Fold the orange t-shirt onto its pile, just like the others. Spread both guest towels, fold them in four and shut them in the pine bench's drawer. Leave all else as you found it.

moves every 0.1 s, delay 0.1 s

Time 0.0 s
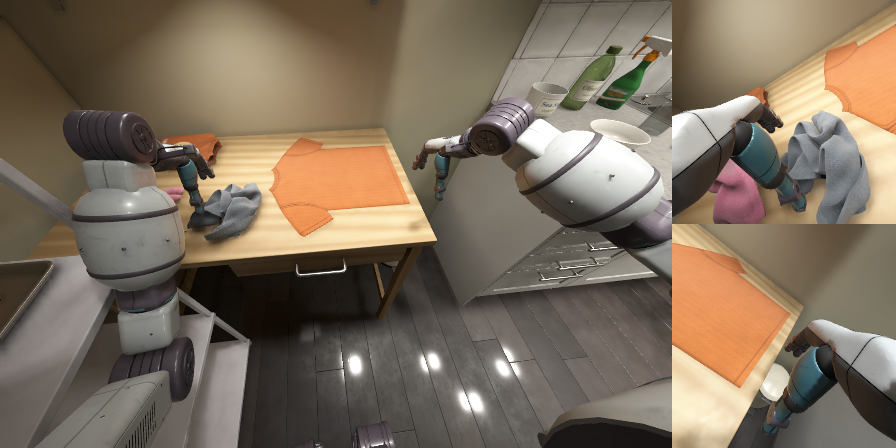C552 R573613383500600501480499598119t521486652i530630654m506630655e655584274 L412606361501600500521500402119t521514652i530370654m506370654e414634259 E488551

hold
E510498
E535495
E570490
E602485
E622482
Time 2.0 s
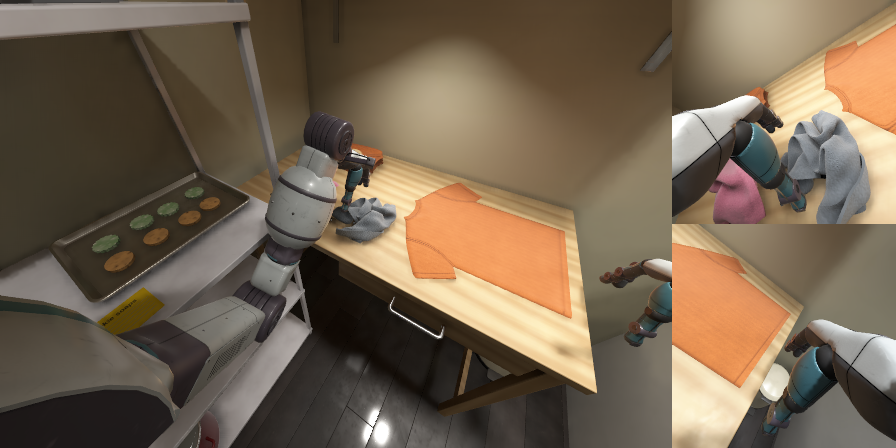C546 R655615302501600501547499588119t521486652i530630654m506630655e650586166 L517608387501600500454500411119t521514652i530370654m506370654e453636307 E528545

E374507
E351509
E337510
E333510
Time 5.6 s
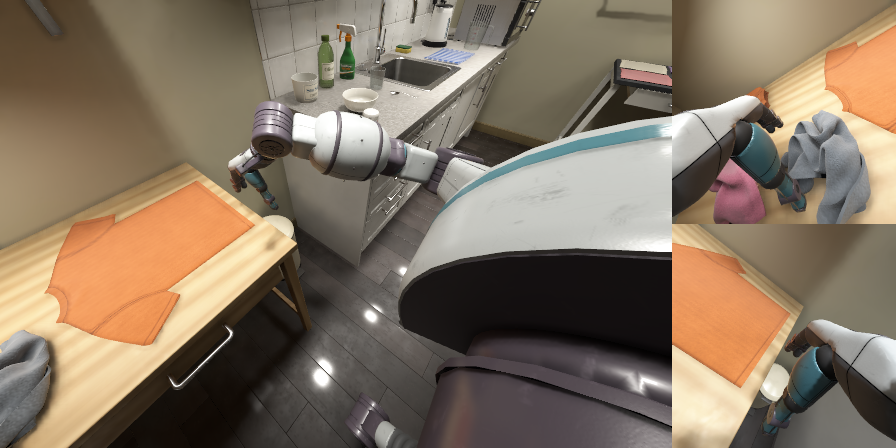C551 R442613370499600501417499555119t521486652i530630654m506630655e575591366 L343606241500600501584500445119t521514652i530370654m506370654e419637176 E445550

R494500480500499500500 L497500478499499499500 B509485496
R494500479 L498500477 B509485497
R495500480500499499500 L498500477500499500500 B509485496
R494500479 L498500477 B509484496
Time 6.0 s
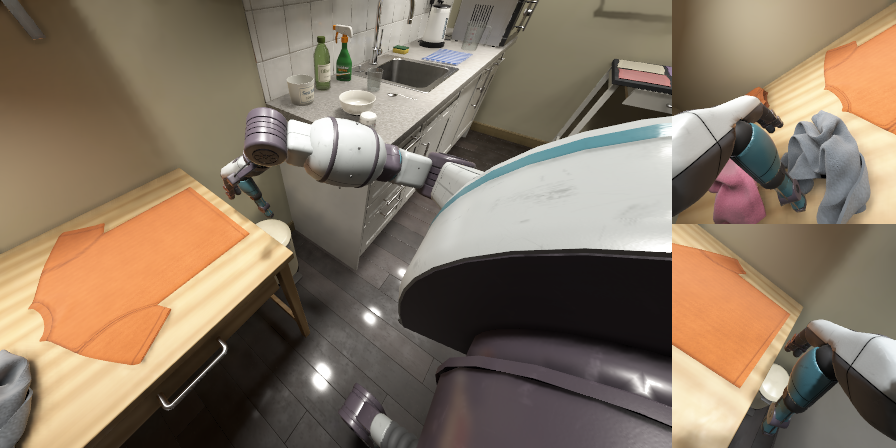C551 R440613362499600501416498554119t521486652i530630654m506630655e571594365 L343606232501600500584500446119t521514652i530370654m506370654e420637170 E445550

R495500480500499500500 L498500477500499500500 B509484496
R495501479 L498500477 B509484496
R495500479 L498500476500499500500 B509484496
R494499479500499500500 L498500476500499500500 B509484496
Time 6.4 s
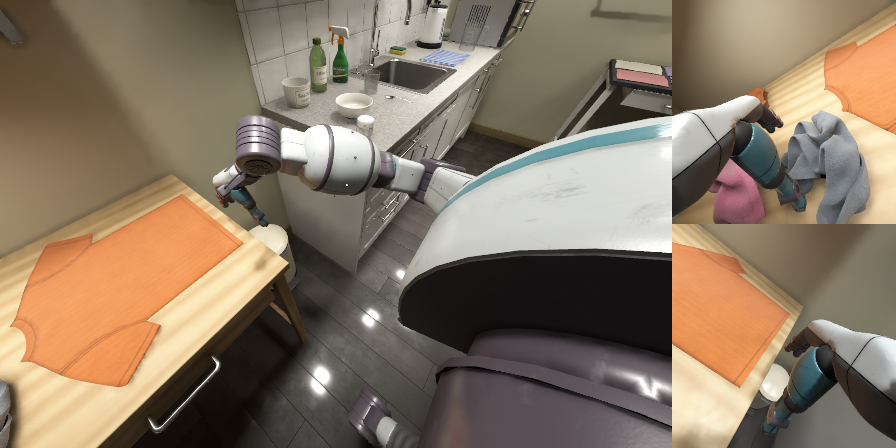C551 R438613353499600501416499553119t521486652i530630654m506630655e567598364 L342606222501600501585500447119t521514652i530370654m506370654e421638164 E445550

R494500479 L498500476e504501490 B510484496
R495501479 L498500477499499500500 B510484496
R495500480499499499500 L498500477 B509484496
R495500480 L499500477500499500500 B509484496
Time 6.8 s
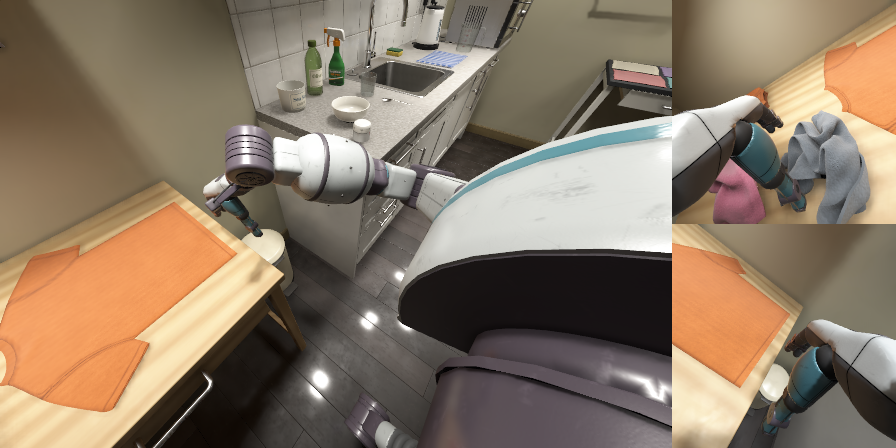C551 R436613346499600501415498553119t521486652i530630654m506630655e562601364 L341606214500600501585500448119t521514652i530370654m506370654e423638161 E445550

R495499479500499500500e487505499 L499500477 B509485496
R495500480 L499500478500499500500 B509485496
R495501481500499500500 L498500478 B508486496
R496500482 L499500479 B508486497
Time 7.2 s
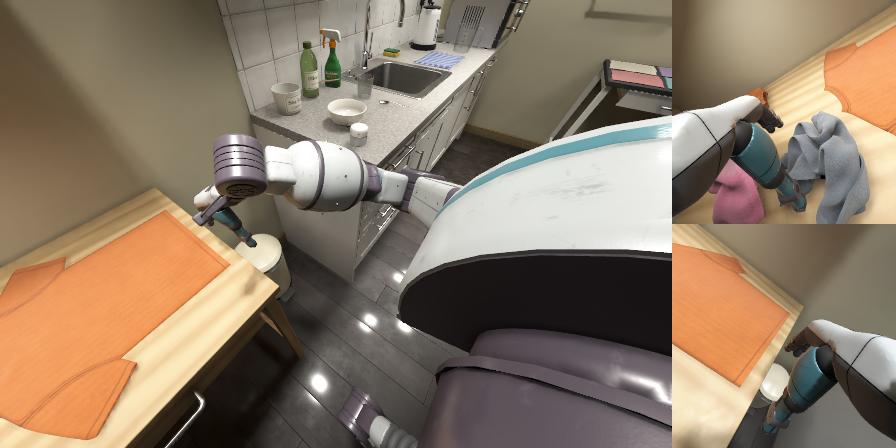C551 R434613337499600501414499552119t521486652i530630654m506630655e556604362 L341606204500600501586500449119t521514652i530370654m506370654e424638154 E445550

R497499482500499500500 L499500480500499500500 B508486497
R496499482 L499500481 B508487497
R496500484 L499500482 B507488497
R496501484500499500500 L499500483 B507488497
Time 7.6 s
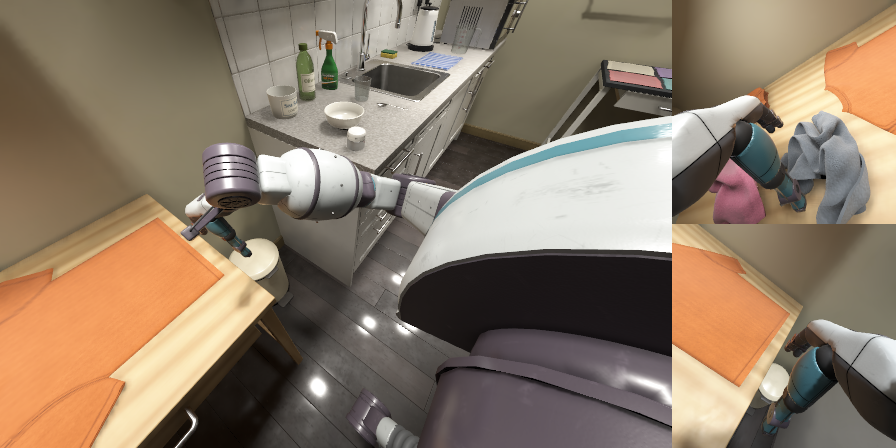C551 R432613330499600501414499551119t521486652i530630654m506630655e551606361 L340606196500600501586501450119t521514652i530370654m506370654e426638151 E445550

R497500485 L499500483500499499500 B507488497
R497500486 L500499484 B506489497
R497500488 L500500486 B505491497
R497500488 L499500486e503500496 B505491498
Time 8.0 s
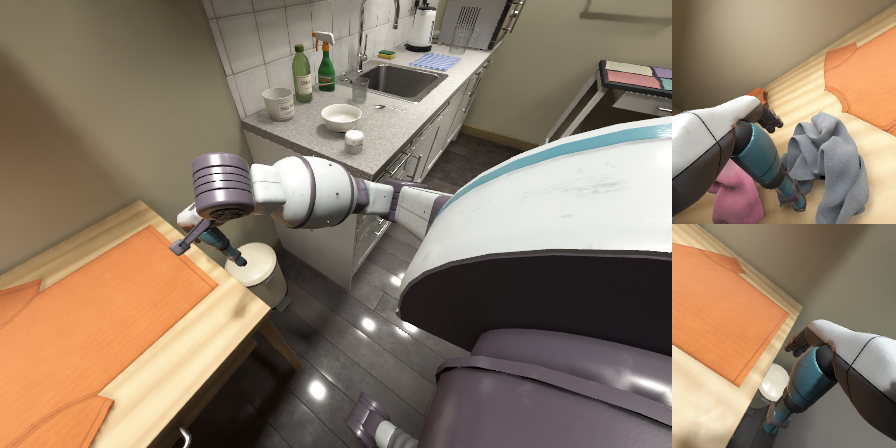C551 R431613323499600501414499550119t521486652i530630654m506630655e546609358 L340606189501600501587500450119t521514652i530370654m506370654e427638146 E445550

R498499488500499499500 L499500487e502500497 B505492498
R498500490 L499500489499499500500e502500497 B505493498
R498501493 L500501491e502500496 B504494498
R498500493 L500500492e502500496 B503494499
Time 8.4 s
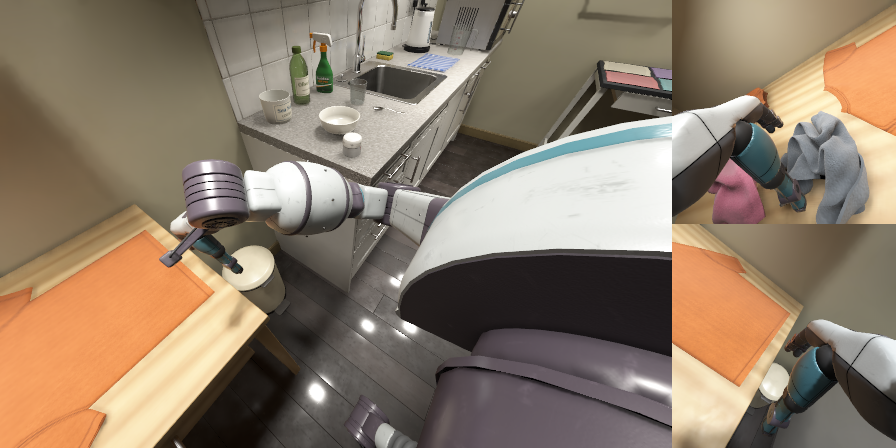C551 R430613319500600501413499549119t521486652i530630654m506630655e543611357 L340606184501600501587500450119t521514652i530370654m506370654e428638145 E445550

R499500493 L500500493 B503495499
R500499494 L500499494 B502496499
R499500496 L500500496 B502497499
L500501497
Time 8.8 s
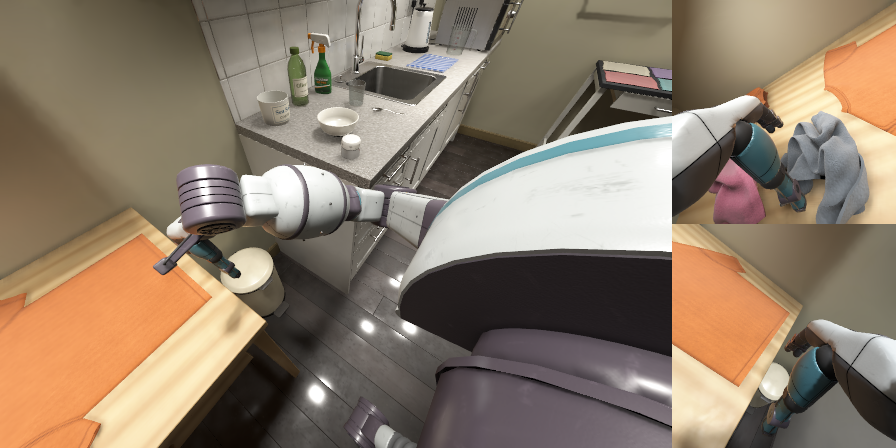C551 R429613316500600501413499550119t521486652i530630654m506630655e540612356 L340606181501600500587500451119t521514652i530370654m506370654e428638143 E445550

R500500498
R500500499
hold
hold
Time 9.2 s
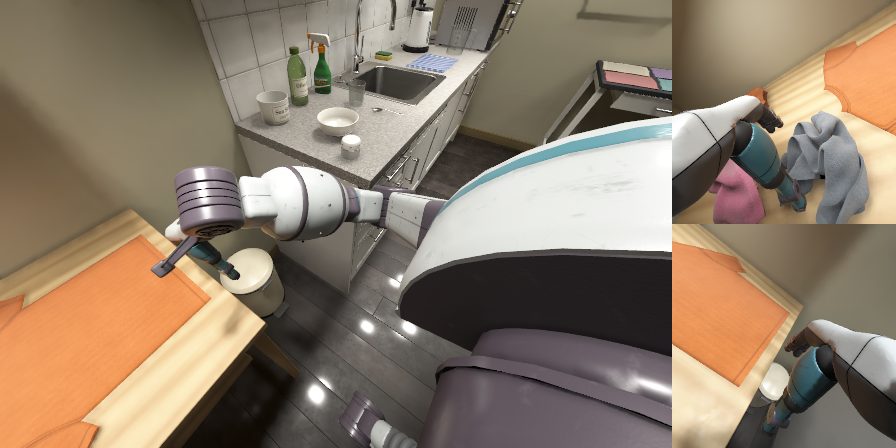C551 R429613315500600501413499549119t521486652i530630654m506630655e540612356 L340606180501600500587499451119t521514652i530370654m506370654e429638143 E445550

hold
E508500
E530499
E562498
E597497
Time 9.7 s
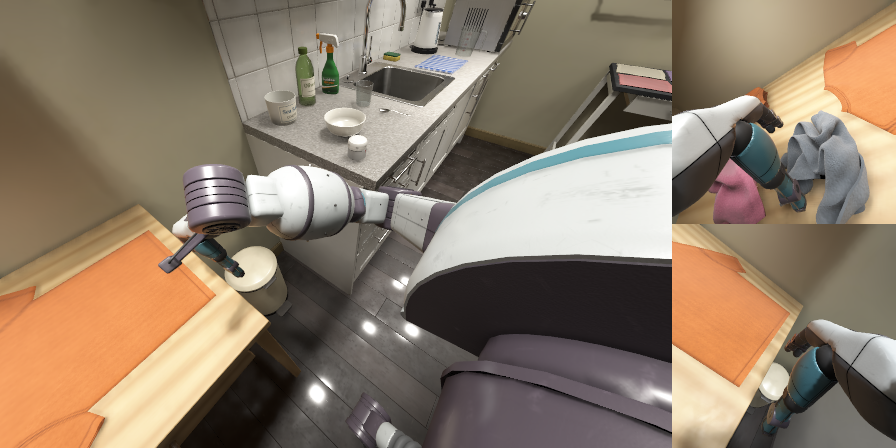C551 R431613318500600501415499552119t521486652i530630654m506630655e543612355 L338606185501600500586500449119t521514652i530370654m506370654e426638145 E447550

E627497
E647496
E655496
E649495
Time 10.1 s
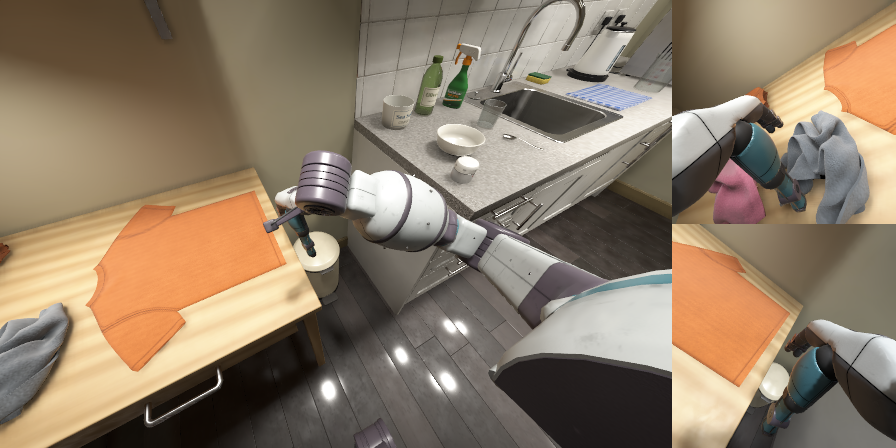C550 R486614341500600501452499588119t521486652i530630654m506630655e602612317 L339607273501600500548500412119t521514652i530370654m506370654e395638195 E477549

E632496
E603497
E566498
hold
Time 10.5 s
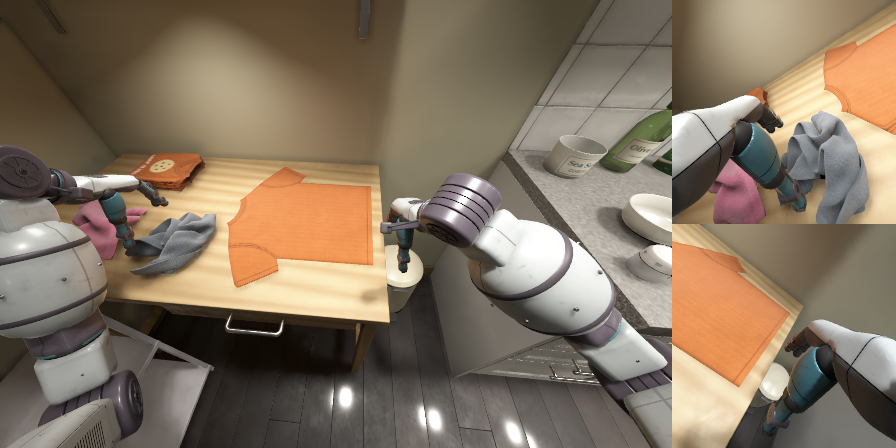C549 R546614334501600501504499600119t521486652i530630654m506630655e633613254 L385607350501600500497500400119t521514652i530370654m506370654e393638254 E508548

hold
hold
hold
hold
hold
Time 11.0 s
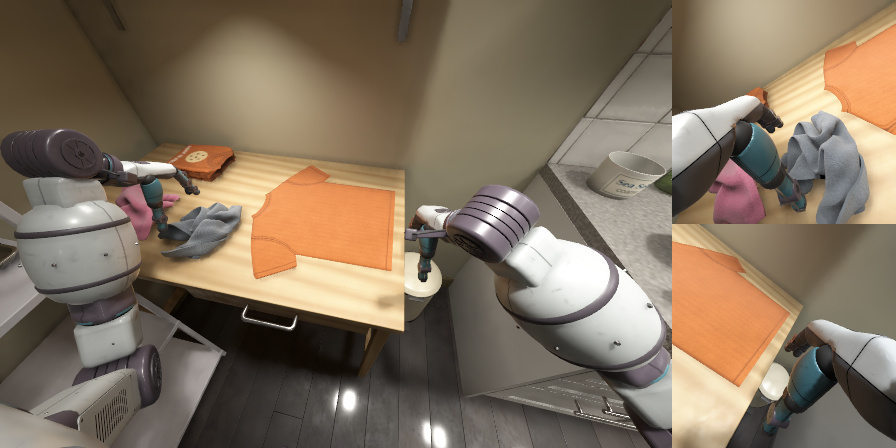C549 R554614330501600500511499599119t521486652i530630654m506630655e635613244 L394607359501600499489500401119t521514652i530370654m506370654e395638263 E512548

hold
R500501500 L500501500
Re500498497 Le501498497
Re500495495 Le502496495
R500500500e501492493 Le504494493
Re501490491 L500502499e505493490
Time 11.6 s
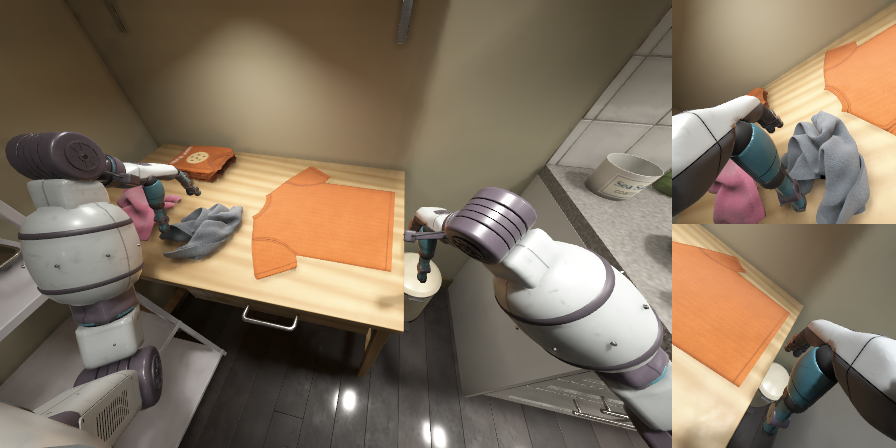C549 R554615330501600500511499599119t521486652i530630654m506630655e635613243 L394608359501600500489500401119t521514652i530370654m506370654e396639262 E512548

R500501500e501488490 Le505491488
Re501486488 Le506489487
Re500484487 Le507487486
R500501499e500482486 L500501500e508486485
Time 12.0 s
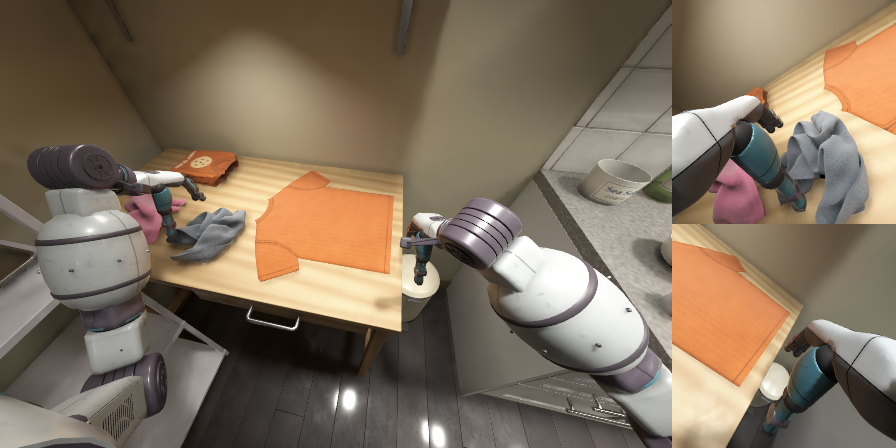C549 R555623332501600500511500599119t521486652i530630654m506630655e635616241 L395616361501600499489499401119t521514652i530370654m506370654e398643260 E512548

Re500481485 Le508485485
Re500480485 Le508484485
R500501500e499479486 Le509483485
Re499478486 L500502500e509482484
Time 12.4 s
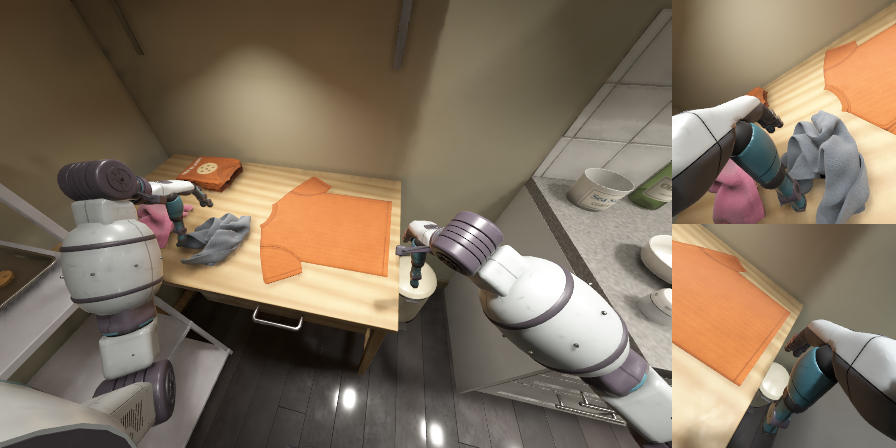C549 R555633335501600500511499599119t521486652i530630654m506630655e636618239 L396626364501600499489499401119t521514652i530370654m506370654e402647258 E512548

Re499477486 Le509481485
Re499476486 Le509481485
R500500499e498476487 L500500499e510481486
Re497477488 Le509480487
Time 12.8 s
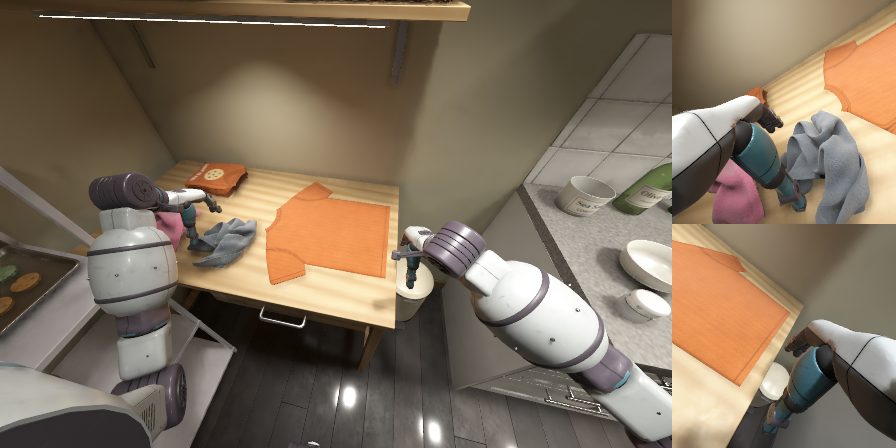C549 R556644341501600500511500599119t521486652i530630654m506630655e637620239 L397638370501600499489499401119t521514652i530370654m506370654e407651257 E512548

Re497480490 Le508482489
R499500500e497483492 L500500500e506485491
Re498487494 Le504489493
R500497501 L500498500
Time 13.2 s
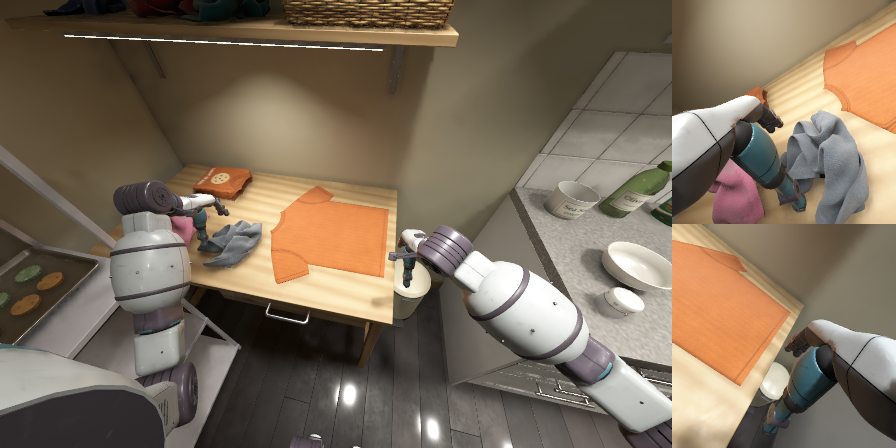C549 R557653346501600500511500599119t521486652i530630654m506630655e637620240 L398646375501600499489499401119t521514652i530370654m506370654e411652257 E512548

Re499494497 L500499500e503495498
Le502496499
hold
hold
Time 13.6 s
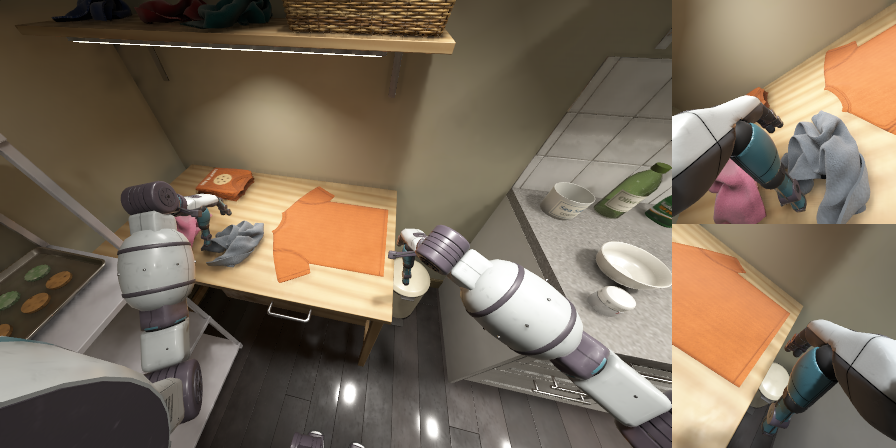C549 R558656349501600501511499599119t521486652i530630654m506630655e637621242 L398649378501600500490500401119t521514652i530370654m506370654e413653259 E512548

hold
hold
hold
R498500500t500502501i500498501m500497500 L509498494500501500500t500498501i500502501m500503500
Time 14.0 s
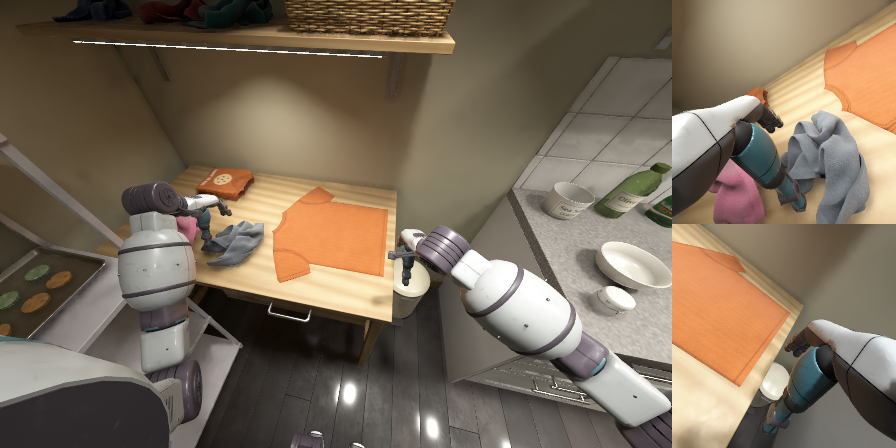C549 R558656349501600500511500599119t521486652i530630654m506630655e637620242 L398649377501600499489499401119t521514652i530370654m506370654e413653259 E512548

R496500500500501500500t500505501i500497501m500498500 L517497488t500495501i500503501m500502500
R494501499t500501500i500499500m500499500 L521498485500502500500t500499500i500501500m500501500
R494500499t500502501i500497501m500497500 L520497486t500498500i500503500m500503500
R494501500t500503500i500495500m500495500 L520498486500502500500t500496500i500505500m500505500
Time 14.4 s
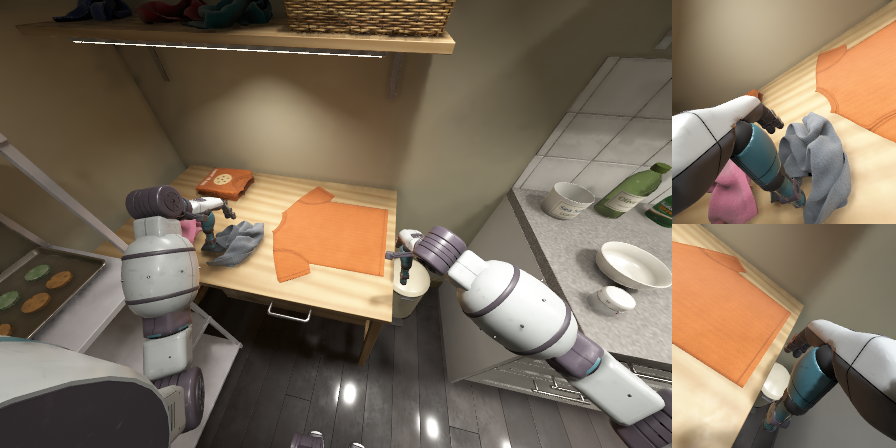C549 R557656348501600500512500599117t522490653i530627654m506628654e635621242 L403649374500600499488500401117t522510653i530373654m506372654e415654256 E512548

R494501501500501500500t500506501i500494500m500495500 L520498486t500494501i500506500m500505500
R494501500t500506500m500495500 L519499486500502500500t500495500i500505500m500505500
R494500500t500504501i500499500m500498500 L519498487500502500500t500495500i500504500m500505500e510505491
R494500500500501500500t500513501i500493501m500495500 L519499487500502500500t500496500i500504500m500505500
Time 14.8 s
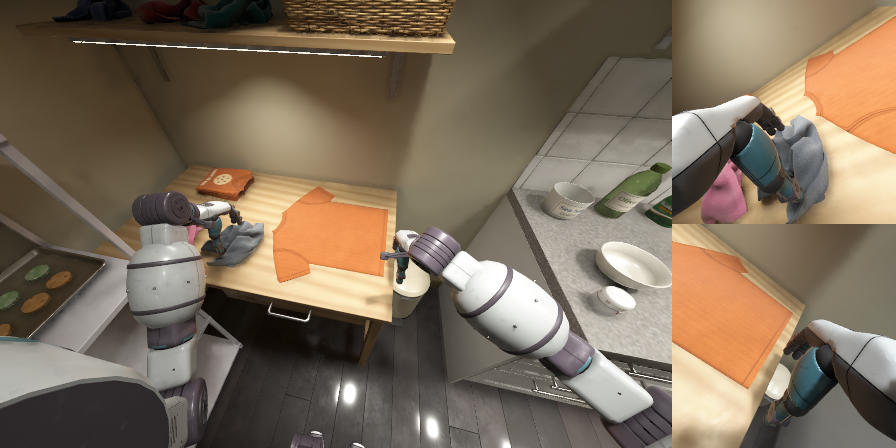C549 R554657348501600500513500599105t522496653i530621654m506622654e634623243 L412648367500600500485500401104t522504653i530380654m506378654e418656251 E512548

R494501500t500502500i500496500m500497500 L519500488t500495500i500504500m500505500
R494501500t500501499i500496500m500495500 L518499488500502500500t500496500i500504500m500505500
R494501499500501500500t500500499i500498499m500495500 L519499488t500493501i500504501m500502500
R494501499i500496500m500495500 L519500489500502500500t500485501i500510501m500505500e496501489
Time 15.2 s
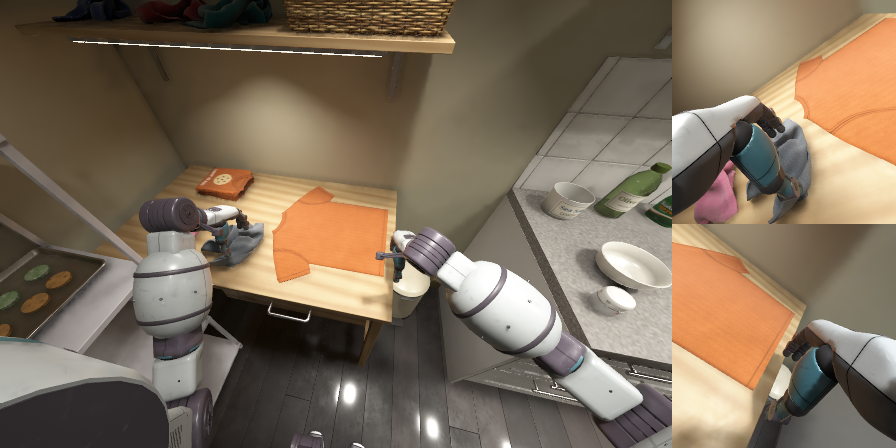C549 R551657348501600500514500599096t522500653i530616655m506617654e632624244 L420647362500600500483500401093t522499653i530385654m506384654e421658246 E512548

R494501500t500505500i500496500m500495500 L518500489t500497500i500503500m500503500e486498487
R494501500t500504500i500496500m500495500 L517500490500502500500t500499499i500502499m500505500e487498489
R493501500500501500500t500505500i500497500m500498500 L517499490500502499500t499501499i500502499m500505500
R494502499t500514500i500491500m500496500 L517501491t500498500i500504500m500505500
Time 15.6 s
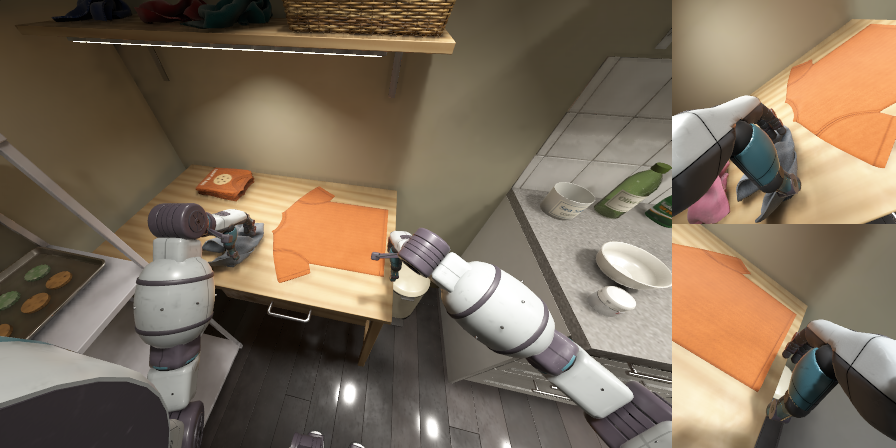C549 R549658348501600500515500599085t522505653i530611655m506611654e630626245 L427647358499600500481500402082t522492653i530391655m506389654e418658241 E512548

R495502500t500502500i500498500 L517501491t500496500i500505500m500505500
R495501500t500502500i500496500m500495500 L517502491t500496500i500504500m500505500
R494501500500501500500t499500500i500497500m500495500 L517503491t500495500i500503500m500501500e498500490
R494501500t500503500i500495500m500495500 L516503491t500499500m500501500e496499490
